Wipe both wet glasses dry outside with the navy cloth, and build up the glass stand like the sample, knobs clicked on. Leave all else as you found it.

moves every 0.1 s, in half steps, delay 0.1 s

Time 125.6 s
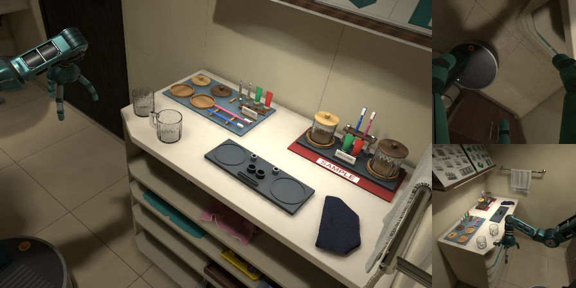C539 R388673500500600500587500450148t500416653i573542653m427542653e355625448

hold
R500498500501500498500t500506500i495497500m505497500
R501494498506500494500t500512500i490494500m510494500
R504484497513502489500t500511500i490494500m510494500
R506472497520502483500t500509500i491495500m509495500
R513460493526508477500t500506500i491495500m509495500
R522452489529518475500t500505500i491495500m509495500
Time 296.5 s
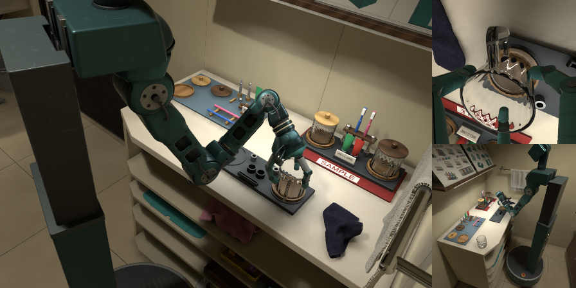C539 R570686440526596488448525582086t500447652i543525652m455526652e501675434

Ri475491494m526490494
Ri475492494m526490494
Rt500507500i487496499m513495499
Rt500501500i500500501m500500501
R500498500t500499500i501500500m499500500
Rt500499500i501501500m499501500
R500494500t500498500i501501499m499501499
R499486502t500498500i502501500m498501500
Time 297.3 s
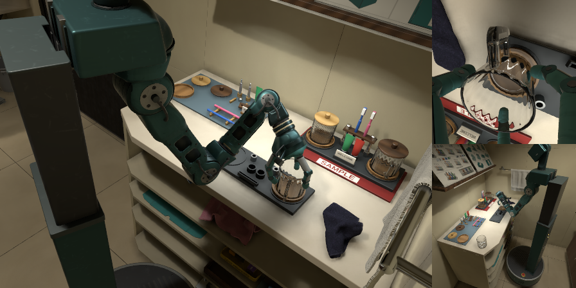C539 R570686440526596488447525581091t500444652i545526653m453527653e501675434

R499472502t500493500i507504500m494503500
R499456502t500493500
R500444500t500495501
R502440501t500501501
R500450500
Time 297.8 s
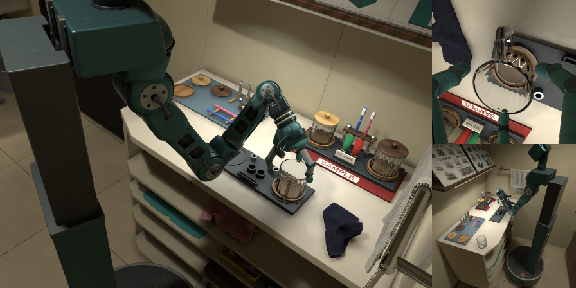C539 R570676440526596488448525581106t500437652i552530653m448530653e507671437

R500464500
R500480500
R500492500
hold
hold
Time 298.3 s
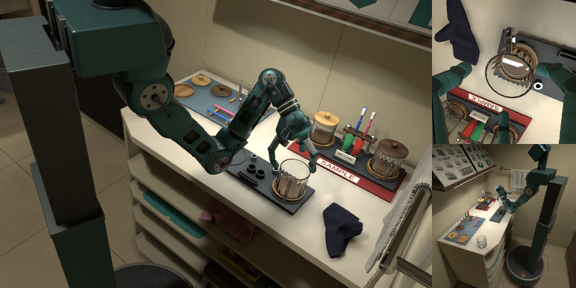C539 R570669440526596487448525581104t500439653i552530653m448530653e509669439

R505496496t500506500i496498500m504498500
R510492492t500512500i491495500m509495500
R524484479505502491500t500512500i490494500m510494500
R540478464509504485500i490494500m510494500
R565474443513506482500i496498500m504498500
R584476429513510489500t500504500i496497500m504497500
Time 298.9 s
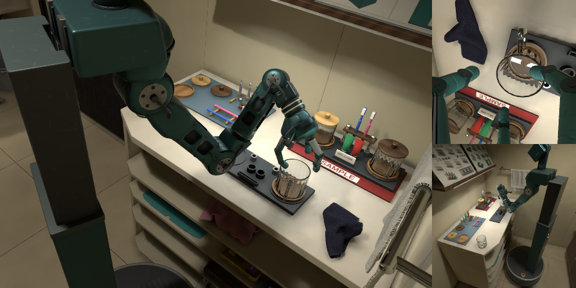C539 R576665435533594491451525583080t500452653i541524653m458524653e514667435

R599484422513516505500t500501500i499499500m501499500
R600496423511518521500t500505499i493496499m507496499
R588510431508518530500t500503500i498499500m502499500
R574522442506516536500t500505499i494497499m506497499
R560536454506512536500t500501500i501501500m499500500
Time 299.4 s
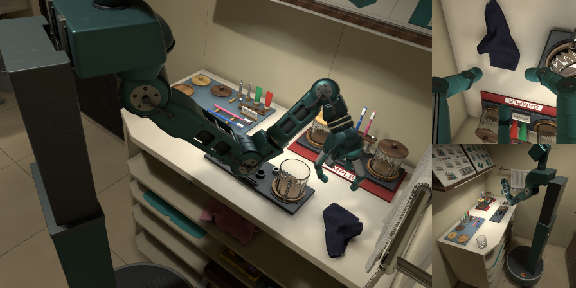C539 R600664416519598496461511591069t500457653i537521652m463521652e535650424

R547550465506510529500t500499500
R531554476504508516500
R513544489502504508500t500499500
R504528498
R499514502
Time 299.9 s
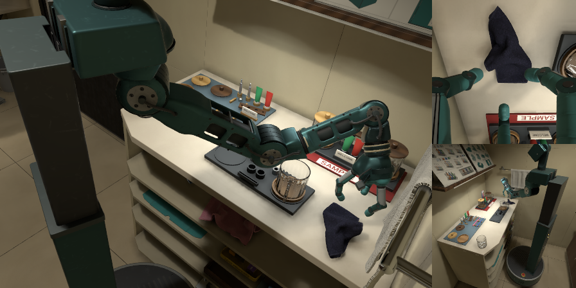C539 R608676409499600500466500594070t500457652i537522652m463522652e541642420

R499508502
hold
hold
hold
hold
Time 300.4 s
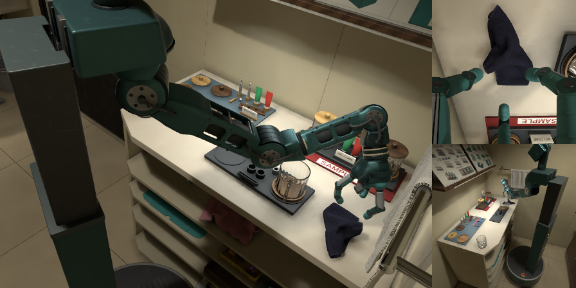C539 R608677409500600500466500594070t500457652i537522652m463522652e541642420

R500498504
R502498513
R506494529500496500500
R509492547501494498500
R512490561501490498500
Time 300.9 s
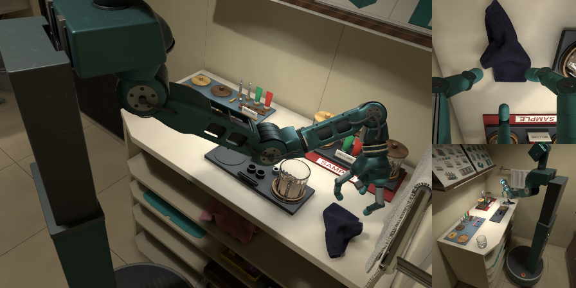C539 R609676414500600500464500593070t500457652i537522652m463522652e541641423

R512492566500488500500
R509498552500490500500
R505506531
R503510514501498498500
R502508504
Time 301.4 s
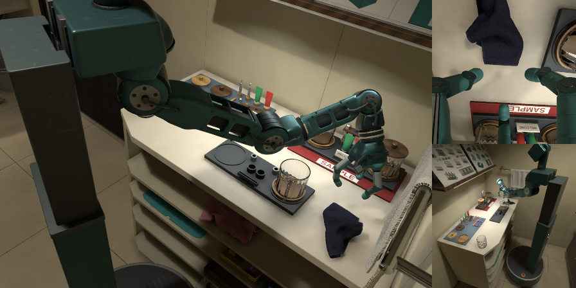C539 R611676426500600500458500591070t500457652i537522652m462522652e542638428

hold
hold
hold
R492504505
R485512510
R479530511499500502500
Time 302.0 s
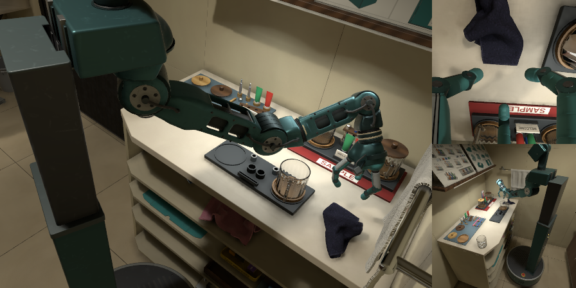C539 R610678426501600500458500591070t500457652i537522652m462522652e541640429

R480548509
R486560508
R492562505
R496560502
R500556500
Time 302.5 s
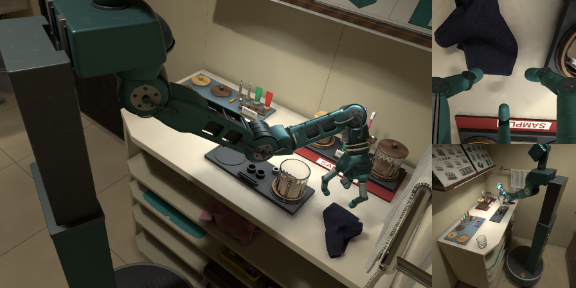C539 R607692428500600500458500591070t500457652i537522652m462522652e536647429

R500550500
R498538499
R500526500
R500516500
hold
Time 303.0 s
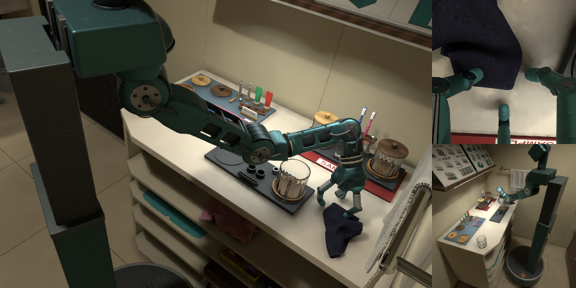C539 R607701428500600500458500591070t500457652i537522652m462522652e535648429

R500502500
hold
R500502500
R500500500
R500490500
R501474498
R501454494500502500500
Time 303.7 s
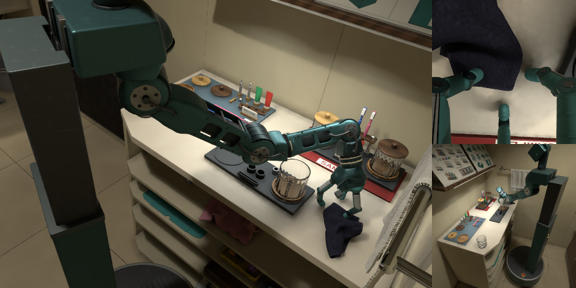C539 R607701428500600500458500591070t500457652i537522652m462522652e535648429

R500444484500506500500
R500450465502514501500
R500468446502520501500
R500490434500524500500
R501508433500526500500
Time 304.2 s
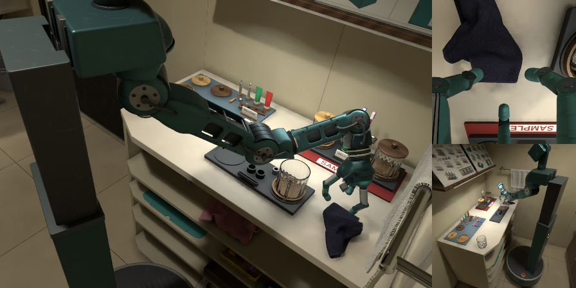C539 R607689420500600500468500595070t500457652i538522652m462522652e538646424

R501528444500522500500
R500542461500516500500
R499548478
R500544493500504500500
R500534500
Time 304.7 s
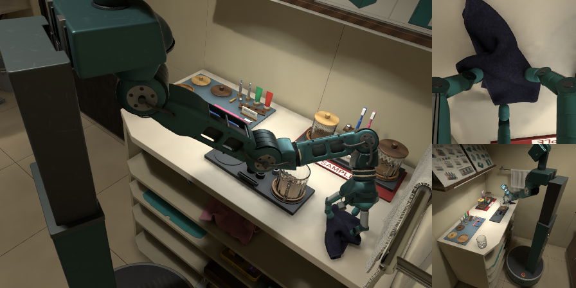C539 R607698409500600501482499598070t500457652i537522652m462522652e538646419

R499522502
hold
R499508502
hold
hold
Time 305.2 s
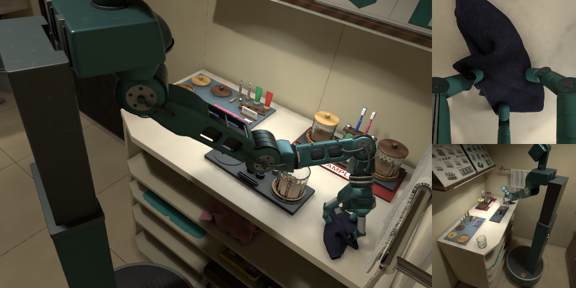C539 R607701409500600500483500599070t500457652i537522652m462522652e538646420

Rt500502500i498499500m502499500
Rt500504500i496498500m504498500
hold
Rt500504500i496498500m504498500
Rt500504500i496498500m504498500
Rt500504500i496498500m504498500
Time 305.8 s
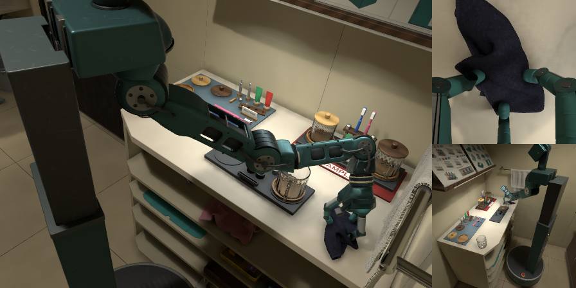C539 R607701409500600500483500599061t500460652i534520652m467519652e538646420

Rt500504500i496498500m504498500
Rt500504500i496498500m504498500
Rt500504500i496498500m504498500
Ri496498500m504498500
Rt500504500m504498500
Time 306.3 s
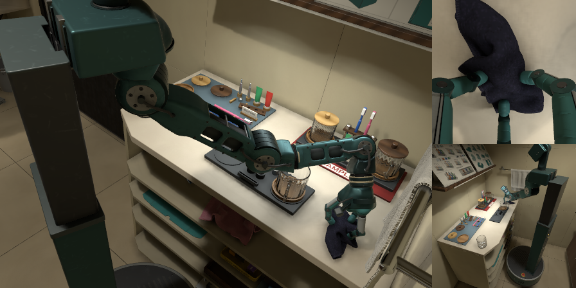C539 R607701409500600500483500599051t500465652i529517652m472516652e538646420

Ri497498500m504498500
Rt500504500i497498500m504498500
Rt500504501i497498501m504498500
Ri497498501m504498500
Rt500504500i496498500m504498500
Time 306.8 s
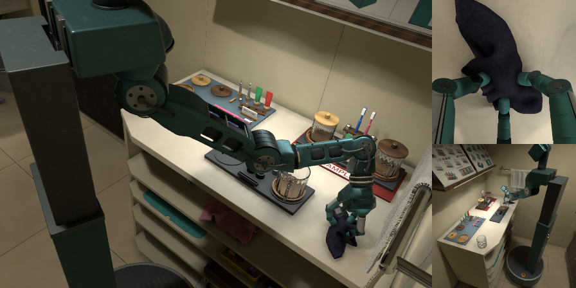C539 R607701409501600500483500599041t500469652i525515653m477513652e538646420

Rt500505500i495497500m504497500
R499508502t500505500i495497500m504497500
Rt500504500m505497500
Rt500505500i496497500m505497500
Rt500505500i495497500m505497500
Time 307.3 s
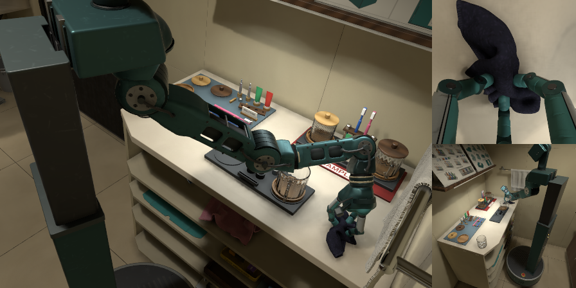C539 R607701409500600500483500599029t500475652i520511653m483510653e538646420

Rm505497500
Rt500504500i495497500m505497499
Rt500505500i495497500m506497499
Rm506497499
Rt500505500i495497499
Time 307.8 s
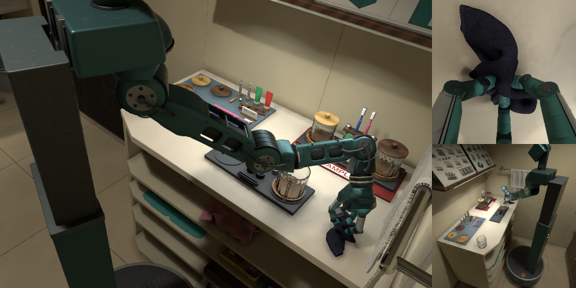C539 R607701409501600500483500599017t500480652i515509653m488507653e538646420

Rt500505500i494497499m506497499
Rt500501500i498499499m506496499
Rt500501499i497498498m503498498
Rt500513494i482490490m518490489
Rt500525486i469482477m530483475
Rt500531480i461478466m538478464
R497506501t500528482m537479465
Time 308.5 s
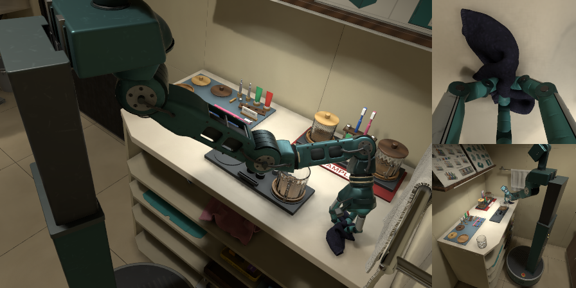C539 R607701409500600500483500599009t500487651i513507652m491505652e538646420

R497496501i463479467
R497482501
R500458500
R499434502500496500500
R492422505499486497500
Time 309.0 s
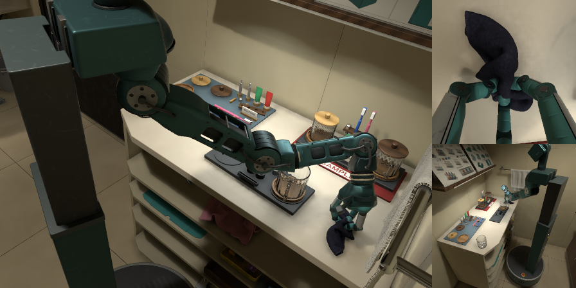C539 R607695409500600501482499598008t500487650i512507652m491505652e538646419

R483422509497474493500
R475432511496460491500m536479466
R468444514496452491500i463479468
R466458514497448489500
R466468514496446488500
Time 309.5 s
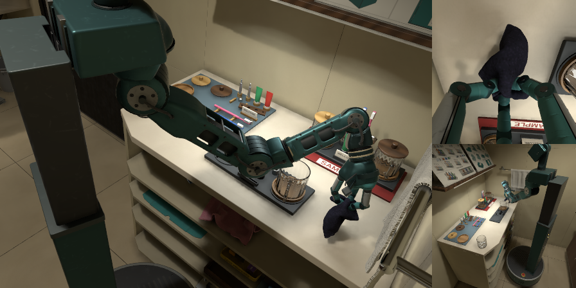C539 R601678411507600499454504588008t500488650i512507652m491505652e531655420

R466478514496444488500
R465484516496444488500
R467492515498446487500
R468498514497448489500
R472504511497456489500
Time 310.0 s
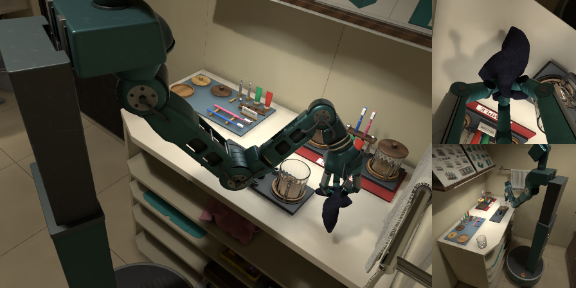C539 R593673416519598503418514556007t500488650i512507652m491505652e520666418

R478508510498464492500
R484510507499474495500
R492510505499484497500
hold
R500502500
